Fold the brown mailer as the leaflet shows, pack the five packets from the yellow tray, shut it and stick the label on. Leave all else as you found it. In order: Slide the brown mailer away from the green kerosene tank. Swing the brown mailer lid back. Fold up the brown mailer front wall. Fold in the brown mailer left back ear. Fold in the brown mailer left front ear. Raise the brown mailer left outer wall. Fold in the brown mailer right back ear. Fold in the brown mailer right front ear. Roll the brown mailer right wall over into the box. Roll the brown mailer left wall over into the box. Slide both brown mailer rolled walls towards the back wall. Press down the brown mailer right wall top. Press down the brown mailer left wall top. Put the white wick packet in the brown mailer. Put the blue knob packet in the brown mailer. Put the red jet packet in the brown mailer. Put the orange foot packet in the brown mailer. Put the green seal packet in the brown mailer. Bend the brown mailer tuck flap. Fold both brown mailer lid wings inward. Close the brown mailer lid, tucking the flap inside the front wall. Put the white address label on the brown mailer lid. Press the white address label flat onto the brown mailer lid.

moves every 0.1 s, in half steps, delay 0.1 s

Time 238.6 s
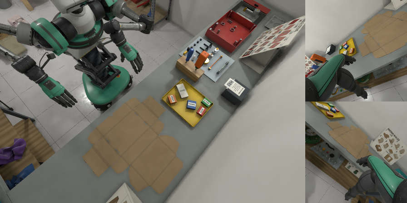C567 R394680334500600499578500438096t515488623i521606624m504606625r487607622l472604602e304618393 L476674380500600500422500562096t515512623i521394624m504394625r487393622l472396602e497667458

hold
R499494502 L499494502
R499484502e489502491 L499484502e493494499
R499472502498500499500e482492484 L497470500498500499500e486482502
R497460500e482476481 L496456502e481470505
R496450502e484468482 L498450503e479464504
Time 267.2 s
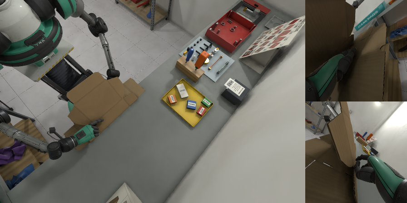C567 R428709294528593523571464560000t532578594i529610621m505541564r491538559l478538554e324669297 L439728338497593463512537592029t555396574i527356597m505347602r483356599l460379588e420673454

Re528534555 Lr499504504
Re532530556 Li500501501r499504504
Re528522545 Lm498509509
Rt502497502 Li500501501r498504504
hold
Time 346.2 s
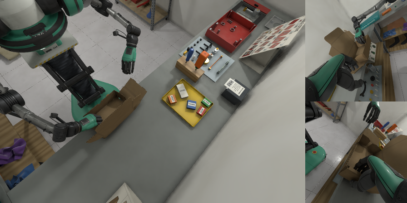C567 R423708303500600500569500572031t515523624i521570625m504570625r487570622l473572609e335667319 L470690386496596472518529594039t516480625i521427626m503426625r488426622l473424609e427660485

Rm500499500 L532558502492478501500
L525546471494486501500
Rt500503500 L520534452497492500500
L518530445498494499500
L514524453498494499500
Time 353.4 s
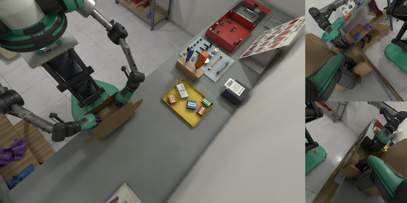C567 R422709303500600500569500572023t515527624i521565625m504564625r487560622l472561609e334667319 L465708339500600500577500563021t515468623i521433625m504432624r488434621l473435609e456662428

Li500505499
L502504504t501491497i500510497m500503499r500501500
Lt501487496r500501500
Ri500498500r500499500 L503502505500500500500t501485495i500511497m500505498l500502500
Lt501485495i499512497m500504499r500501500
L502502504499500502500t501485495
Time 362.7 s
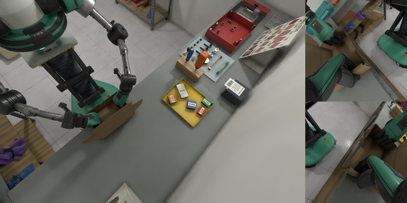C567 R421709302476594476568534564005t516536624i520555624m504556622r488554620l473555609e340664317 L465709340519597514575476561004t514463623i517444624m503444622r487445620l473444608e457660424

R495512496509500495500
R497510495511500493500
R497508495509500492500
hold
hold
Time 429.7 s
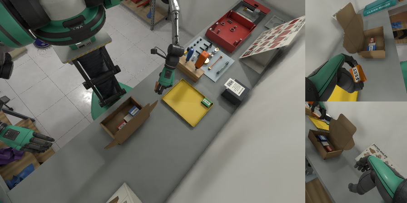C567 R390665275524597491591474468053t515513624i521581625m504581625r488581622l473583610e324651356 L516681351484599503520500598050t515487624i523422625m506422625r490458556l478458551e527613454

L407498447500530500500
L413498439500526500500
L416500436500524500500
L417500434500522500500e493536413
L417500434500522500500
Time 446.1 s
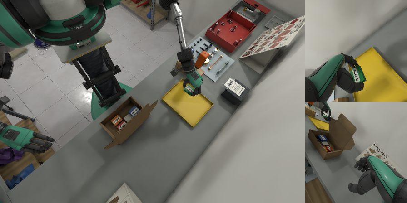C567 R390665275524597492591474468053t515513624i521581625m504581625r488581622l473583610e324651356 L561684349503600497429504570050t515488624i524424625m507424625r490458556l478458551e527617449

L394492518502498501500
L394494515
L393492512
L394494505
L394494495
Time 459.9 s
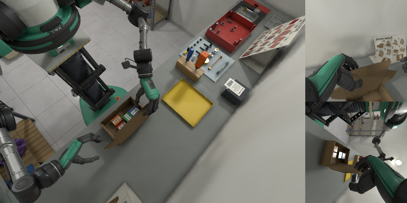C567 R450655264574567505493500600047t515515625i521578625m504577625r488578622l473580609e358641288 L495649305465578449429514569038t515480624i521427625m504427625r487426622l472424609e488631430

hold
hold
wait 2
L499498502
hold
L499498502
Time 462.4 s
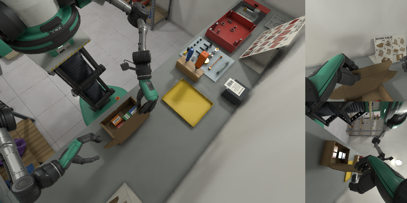C567 R450655264574567505493500600047t515515625i521578625m504577625r488578622l473580609e358641288 L494650305465578449429514569001t515463625i521446626m504447626r487447622l472445609e487632430

Lt501492497i499506497m500501498r500505500l501505500
Lt501486494i499508496m500503497
Lt502482493i499510496m500504498r501503499
Lr501504498
Ll500501499
hold
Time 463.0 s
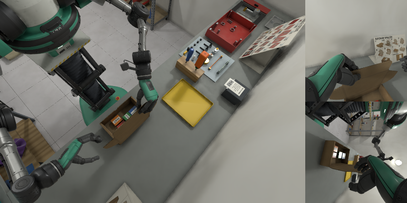C567 R450655264574567505493500600047t515515625i521578625m504577625r488578622l473580609e358641288 L494650305465579449429514569000t515462624i521448626m504449625r487450622l472450610e487632430

hold
hold
hold
L499498502497498498500
L495498506491498493500
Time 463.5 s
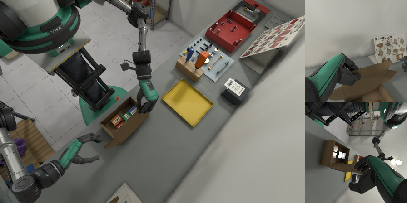C567 R450655264574567505493500600047t515515625i521578625m504577625r488578622l473580609e358641288 L494650305465578449429514569000t515462624i521448626m504449625r487451622l472450609e487632430

L493500509487500487500
L490500510486500486500e494510523
L490502510484500485500
L489504511482500484500
L489504511481500479500
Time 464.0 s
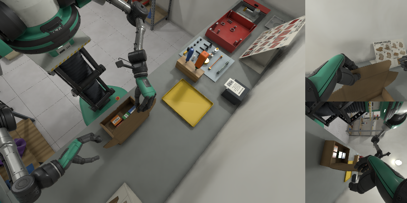C567 R450655264574567505493500600047t515515625i521578625m504577625r488578622l473580609e358641288 L492650307475575439432531566000t516461624i521447626m504449625r487451622l472451609e486635435

L489506511479498478500
L489508511478498480500t500484494i499512495m500502499
L490510510479500481500
R500500500 L490512510481500479500
L491516508479498478500
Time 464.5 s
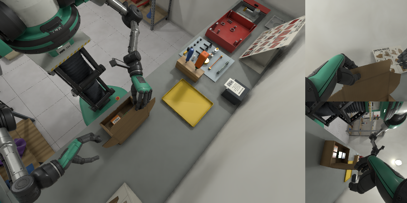C567 R449655264574567505493500600047t515515625i521578625m504577625r488578622l473580609e358641288 L489651309488566426440555558000t516460624i521446626m504449625r488452621l472451609e478644442

L494518508479498478500
L494520508479500478500
L495524506481498479500t498486494
L498526506481498479500
L500530503481498479500
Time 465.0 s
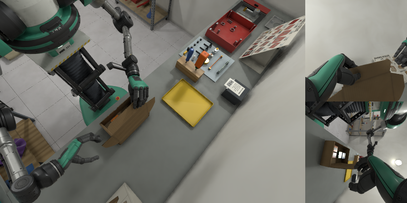C567 R449655264574567505493500600047t515515625i521578625m504577625r488578622l473580609e358641288 L487652311499552414453575546000t517459623i521445626m504448625r488452621l472451609e463656445

L503532502481498479500
L503534502481498479500
L504536501481496479500t496489496m501504498r501503498
L506538499481496479500
L506540499482498481500t500488495i499514495r501503498
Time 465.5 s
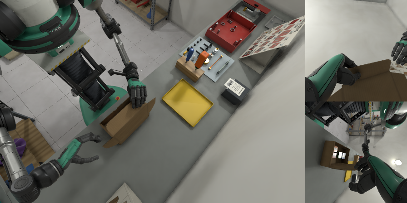C567 R449655264574567505493500600047t515515625i521578625m504577625r488578622l473580609e358641288 L485655312508533406470591529000t517457623i521444627m504447625r487450622l472450609e445665441

L508540499484498482500
L510540497482498484500
L508534496487498487500
L507526498494498495500
Lt500486494i499510496r501506497
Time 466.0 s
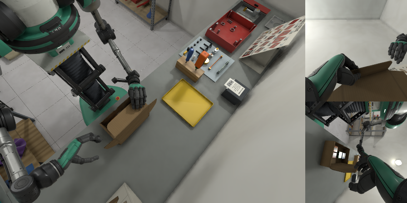C567 R449655264574567505493500600047t515515625i521578625m504577625r488578622l473580609e358641288 L486659312512516402487598514000t517459623i521446626m504446626r487447623l472447610e437667433

hold
hold
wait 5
L508510499507498511500t500493498i500505499m500503499r500503499l501502499
L508504499512498514500t500499500i500501500m500501500r500501500l500500501
L506498499512500514500t500501500i500499500m500499500r500499500l500499500
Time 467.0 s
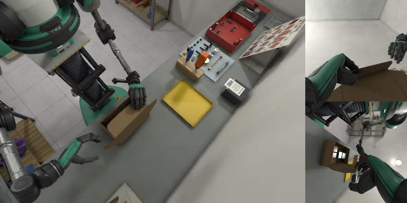C567 R449655264574567505493500600047t515515625i521578625m504577625r488578622l473580609e358641288 L486659312512516402486598515000t517459623i521446626m504446626r487446623l472447610e437667432

L504494501512500514500t500502499i500499499m500499499r500499499l499498500
L504492501512498514500i500498499m500498499r500498499l500498500
L503490500510498513500t500503500i499498499m500498499r500497500l500498500
L503488500510500513500t499510501i499490499m500490499r501492499l501490499
L502486504510500510500t499515502i499485499m500486500r501486499l500487499
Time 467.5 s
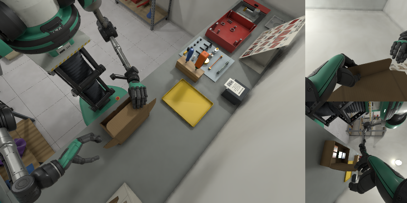C567 R450655264574567505493500600047t515515625i521578625m504577625r488578622l473580609e358641288 L486657312510527404475594524005t517462623i521441626m504442626r487443623l472444611e440666437

R500500500 L499482524505500507500t499519501i500480498m500485500r501483499l500482499
L496480548t499516500i501487499m500487500r500488500l500488500
L493478563500502497500t499509500i501495500r500491500l500489499
L496480566502506491500
L506486551504516475500
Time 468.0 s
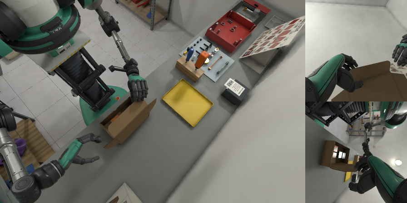C567 R449655264574567505493500600047t515515625i521578625m504577625r488578622l473580609e358641288 L486653320509532406472592528047t515483624i521421625m504423625r488425622l472424610e442664448

L515494532508526461500e574460538
L519500521510530452500e584454523
L520502516511532450500
L519500515511532450500
L518500516510532452500
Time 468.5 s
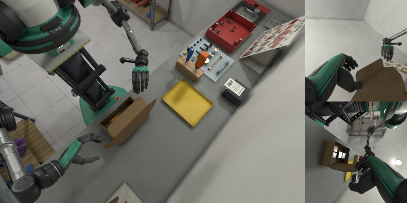C567 R450655264574567505493500600047t515515625i521578625m504577625r488578622l473580609e358641288 L489651330500537407511592537048t515484624i521422625m504422625r488422622l472420609e460654458

L518500516510532452500
L518498516511532450500
L518498516511532450500
L518500516510532452500
L518500516510530452500
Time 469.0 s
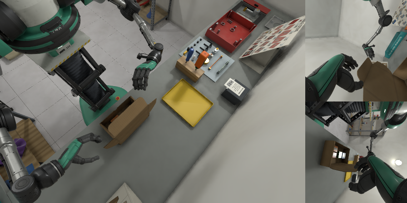C567 R449655264574567505493500600047t515515625i521578625m504577625r488578622l473580609e358641288 L493652334493548412560572534048t515484624i521422625m504422625r488422622l472420609e476641456

L516498515510530452500
L516498515511532450500
L516500515511532450500
L516500515511530450500
L518500512512530453500
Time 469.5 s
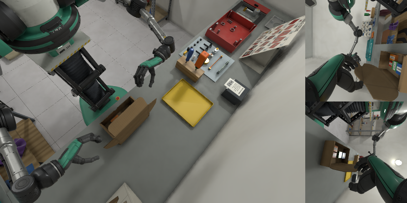C567 R449655264574567505493500600047t515515625i521578625m504577625r488578622l473580609e358641288 L498652339492559419592535517048t515484624i521422625m504422625r488422622l472420609e485632451

L531502496511528457500
L547506476509524463500
L561510452506514477500
L567512438
L543508455
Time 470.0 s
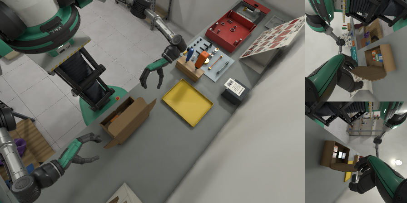C567 R449655264574567505493500600047t515515625i521578625m504577625r488578622l473580609e358641288 L509654336496566425600501496048t515484624i521422625m504422625r488422622l472420609e491625436

hold
hold
L498498503
hold
hold
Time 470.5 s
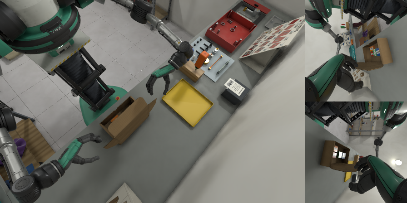C567 R449655264574567505493500600047t515515625i521578625m504577625r488578622l473580609e358641288 L514655331497567426600500496048t515484624i521422625m504422625r488422622l472420609e491624428

hold
L500500497
hold
hold
hold
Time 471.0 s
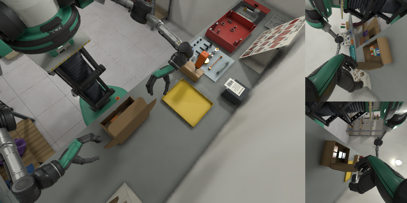C567 R449655264574567505493500600047t515515625i521578625m504577625r488578622l473580609e358641288 L514655330497567426600500496048t515484624i521422625m504422625r488422622l472420609e491624428

hold
hold
Le508480509
L499500502e516462515
Le517456514
Le514458508
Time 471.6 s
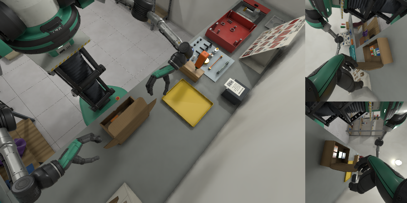C567 R449655264574567505493500600047t515515625i521578625m504577625r488578622l473580609e358641288 L514655330497567426600500496048t515484624i521422625m504422625r488422622l472420609e493620429

L500500500e513460503
Le510460503
Le510460500
L499500502e510460497
Le507460498
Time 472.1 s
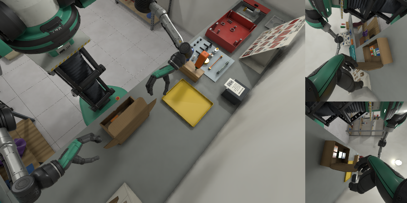C567 R449655264574567505493500600047t515515625i521578625m504577625r488578622l473580609e358641288 L514655330497567425600500496048t515484624i521422625m504422625r488422622l472420609e497607430

Le505458497
Le505458491
L502500501e502460491
L502500501e501466488
hold
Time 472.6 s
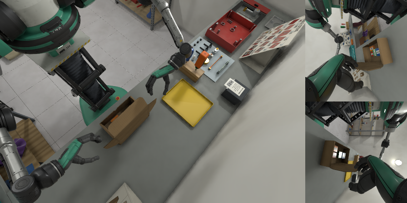C567 R449655264574567505493500600047t515515625i521578625m504577625r488578622l473580609e358641288 L514655330497566425600500496048t515484624i521422625m504422625r488422622l472420609e497598429

hold
hold
hold
R507522508 L490522497503500500500
R512544514500498500500 L481544492503498500500
